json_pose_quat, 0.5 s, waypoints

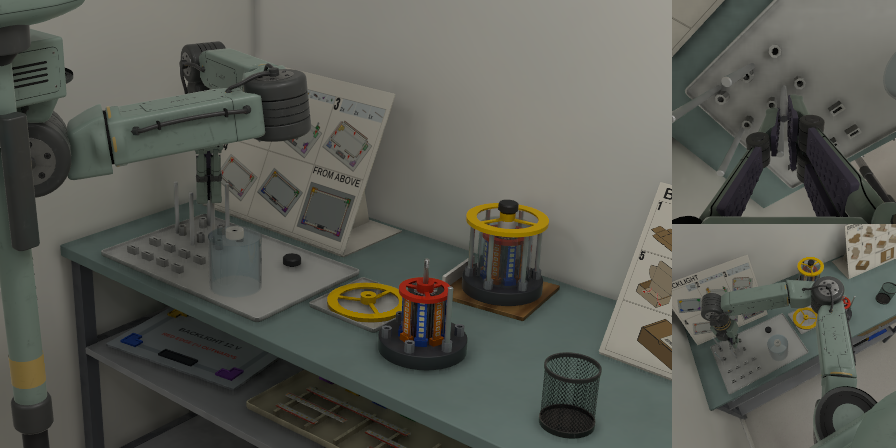R 694 156 107, 0 0 -100, -62 -79 0, 7. Camera -604 -1301 827, 70 61 -37, 67 -75 2
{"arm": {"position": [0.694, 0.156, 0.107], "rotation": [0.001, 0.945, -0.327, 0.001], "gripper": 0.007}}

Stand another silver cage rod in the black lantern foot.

{"arm": {"position": [0.695, 0.149, 0.130], "gripper": 0.000}}
